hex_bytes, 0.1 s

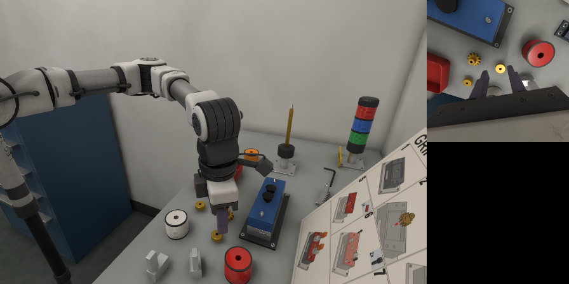R 7 352 356, 2 100 5, 17 4 -98, 40. Base. Camera 409, -1 44 90, 100 2 0

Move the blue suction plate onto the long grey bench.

89B7D57768A18A76B9629800800800
